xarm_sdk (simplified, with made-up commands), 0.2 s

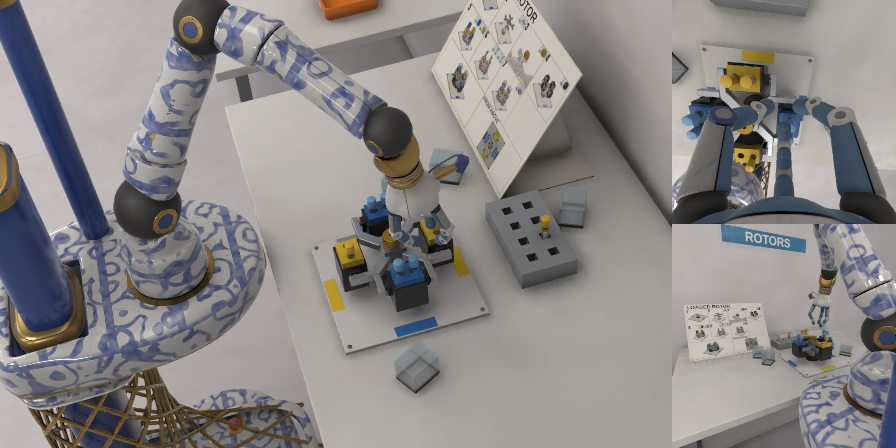R 496 -167 1078, 21 1 -98, -41 -91 -10, 25, tips 0 -21 146, 18 10 147, -18 11 147. Base. Camera 187 -1286 2358, 10 68 -73, 96 -26 -11
arm.set_servo_cartesian([495.7, -167.1, 1077.5, -174.1, -10.7, -25.2])
arm.set_gripper_position(151)
arm.move_thumb(0.0, -20.6, 146.4)
arm.move_index(17.7, 10.1, 146.8)
arm.move_middle(-18.2, 10.5, 146.9)
base.move(0.0, 0.0, 0.0)

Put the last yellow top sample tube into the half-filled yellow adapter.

arm.set_servo_cartesian([554.1, -156.2, 1066.8, -175.0, -12.4, -20.0])
arm.set_gripper_position(150)
arm.move_index(17.6, 10.0, 146.9)
arm.move_middle(-18.1, 10.5, 146.9)
